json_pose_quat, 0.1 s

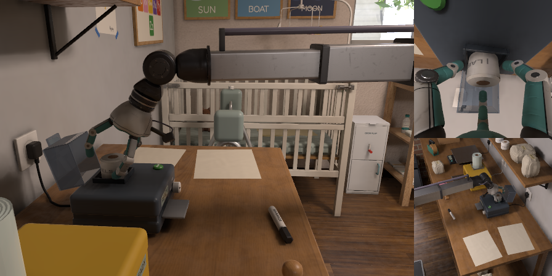R 1005 109 129, 50 6 -86, 31 92 24, 80, tips 0 -48 147, 41 24 146, -41 24 147. Camera 722 811 408, 8 -95 -30, -100 -8 -1
{"arm": {"position": [1.005, 0.109, 0.129], "rotation": [0.250, 0.184, 0.947, 0.078], "gripper": 0.080, "thumb": [0.000, -0.048, 0.147], "index": [0.041, 0.024, 0.146], "middle": [-0.041, 0.024, 0.147]}}

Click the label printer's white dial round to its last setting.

{"arm": {"position": [1.001, 0.109, 0.138], "rotation": [0.282, 0.182, 0.938, 0.087], "gripper": 0.081, "index": [0.042, 0.024, 0.146]}}
